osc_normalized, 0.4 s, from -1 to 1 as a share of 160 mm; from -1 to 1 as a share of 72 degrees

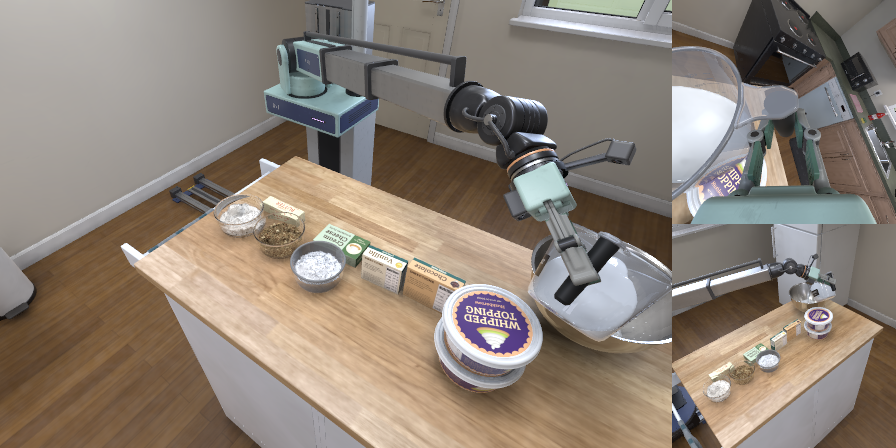R 697 977 309, 61 68 -42, 72 -24 65, 26. Camera 1113 910 655, -60 -44 -67, -58 81 -1

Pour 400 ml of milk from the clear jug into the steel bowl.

[-0.011, 0.004, 0.013, -0.002, -0.013, 0.000, 0.99]
